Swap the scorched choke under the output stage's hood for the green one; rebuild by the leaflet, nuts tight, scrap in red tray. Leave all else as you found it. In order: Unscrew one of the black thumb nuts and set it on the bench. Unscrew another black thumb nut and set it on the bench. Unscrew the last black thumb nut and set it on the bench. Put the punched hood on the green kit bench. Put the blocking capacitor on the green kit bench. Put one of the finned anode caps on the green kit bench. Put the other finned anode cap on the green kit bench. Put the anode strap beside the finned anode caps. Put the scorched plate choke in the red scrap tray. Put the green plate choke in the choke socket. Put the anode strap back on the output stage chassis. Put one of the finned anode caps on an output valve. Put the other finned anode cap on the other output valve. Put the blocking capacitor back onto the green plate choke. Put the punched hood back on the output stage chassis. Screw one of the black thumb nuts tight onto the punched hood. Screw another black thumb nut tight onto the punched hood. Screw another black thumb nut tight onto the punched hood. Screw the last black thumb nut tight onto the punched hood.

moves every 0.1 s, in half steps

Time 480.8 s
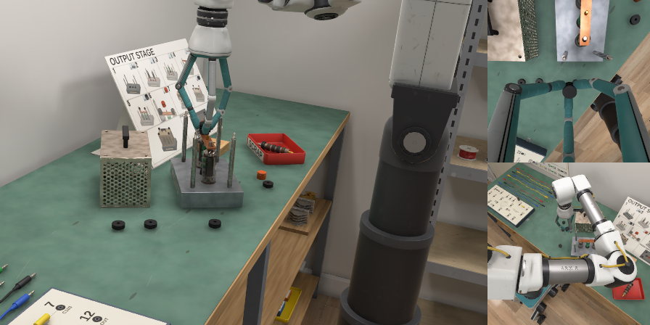C521 R485586534500600500595500470017t500487699i512508699m485508699e547521594

R520496620
R516498600
R513498574
R507498541i483494494m519491492
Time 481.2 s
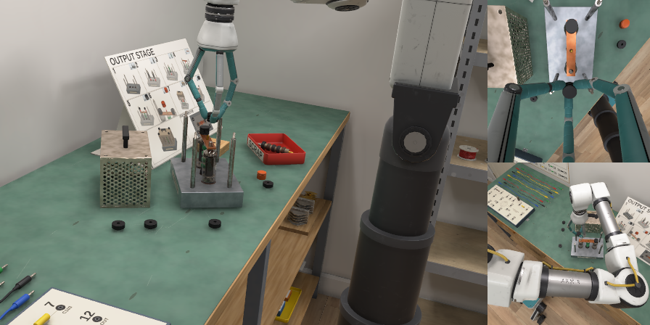C521 R488586551500600500595500470017t500487699i512508699m485508699e560515601

R504498517
hold
hold
hold
R500518500
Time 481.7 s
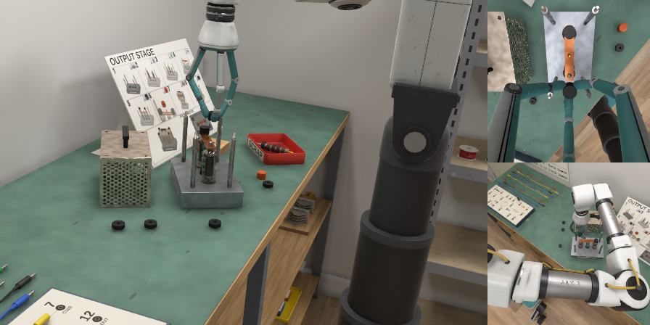C521 R488586553500600500595500470017t500488698i512509699m485509699e562515602

R498540504t499509497m520490492
R497560505
R498562504
R500552500
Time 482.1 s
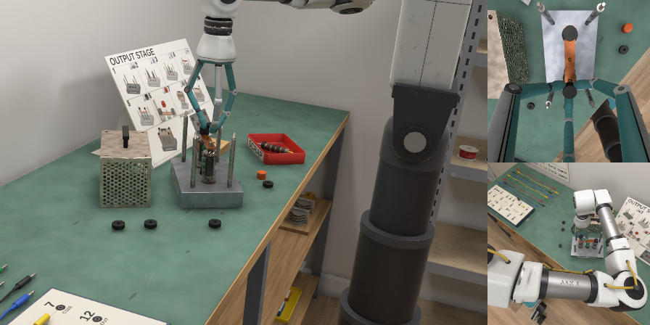C521 R488595554500600500595500470017t500488698i512509699m485509699e563517601

R502538499
R502528499
R502522499
R503516497
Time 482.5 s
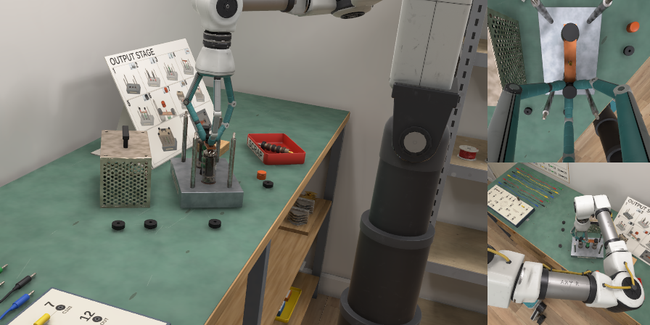C521 R488601554500600500595500470017t500488698i512509699m485509699e563520600

hold
R500500497
hold
Rt499509497i484493494m521491492
